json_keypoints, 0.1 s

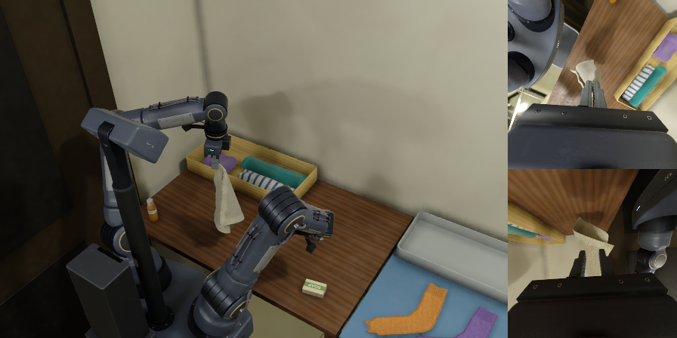R 366 -130 190, 0 88 -47, -100 0 0, 24. L 358 51 364, 0 13 -99, 91 42 6, 3. Base. Camera -607 -828 1376, 62 47 -63, 57 -82 -5
{"right": {"points": [365.3, -236.2, 246.2, 387.8, -130.5, 189.5, 343.5, -130.3, 189.6]}, "left": {"points": [357.8, 35.4, 482.9, 368.5, 55.9, 364.5, 347.8, 46.3, 363.2]}, "base": [0.0, 0.0, 0.000]}

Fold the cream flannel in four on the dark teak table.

{"right": {"points": [365.4, -236.3, 246.2, 387.9, -130.6, 189.5, 343.6, -130.4, 189.5]}, "left": {"points": [358.6, 38.0, 484.6, 366.7, 57.3, 366.0, 350.2, 46.1, 364.7]}}
